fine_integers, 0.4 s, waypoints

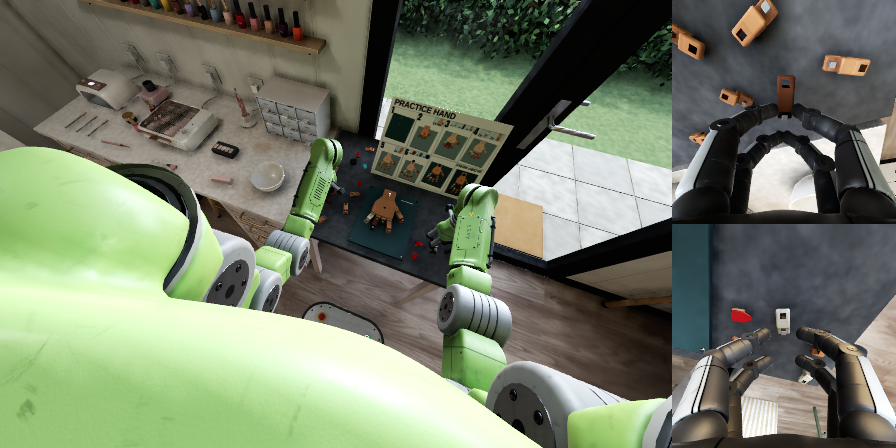R 488 -210 49, -13 -5 -99, 36 -93 0, 27, tips 19 -22 146, 18 22 146, -18 21 146, -18 -22 146. L 533 263 53, 6 14 -99, -94 35 -1, 12, tips 19 15 146, 18 -13 145, -18 -6 146, -18 4 147. Base. Camera 92 24 794, 41 17 -90, 38 -93 0
48767,-20955,4918,30588,5669,-2112,2733,1852,-2183,14637,1842,2150,14611,-1842,2110,14610,-1842,-2185,14621,53297,26331,5343,-17230,24719,1172,1188,1856,1481,14579,1842,-1307,14539,-1842,-556,14634,-1842,413,14653,0,0,0

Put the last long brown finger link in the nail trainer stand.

48754,-20964,4922,30592,5669,-2105,2708,1852,-2189,14634,1842,2159,14606,-1842,2119,14604,-1842,-2197,14616,53439,20404,6636,-5194,29063,432,48,1856,-609,13583,1842,1592,13042,-1842,2634,12638,-1842,-2711,12585,10,4,1
